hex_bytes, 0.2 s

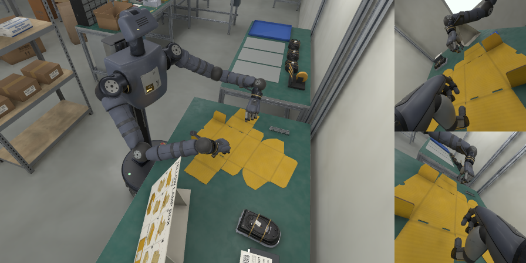R 140 920 729, 13 98 12, 76 -18 62, 18, tips 17 23 106, 17 70 108, 6 43 75, -10 41 66, -21 40 59. L 318 920 977, -8 98 -18, 35 19 92, 18, tips 17 -24 107, 17 -70 108, 6 -44 74, -10 -40 66, -21 -39 59. Base. Camera 1797, 2 72 69, 100 -2 0

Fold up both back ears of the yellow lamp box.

6027CA9038828087F9CE78008008008008008008008008008008008008008008005FB8368FF78F7FD807CFA800800800800800800800800800800800800800800800800800800
